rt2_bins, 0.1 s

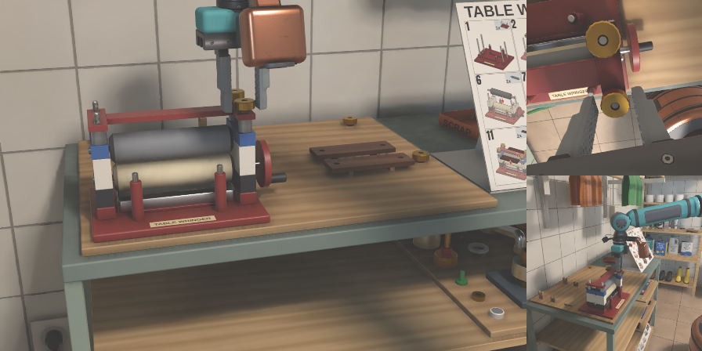R 723 313 927, 0 0 -100, -3 -100 0, 36. Camera -106 592 1149, 88 -32 -35, -35 -94 -1

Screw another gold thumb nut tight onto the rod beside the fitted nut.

0 128 128 128 128 128 117 224
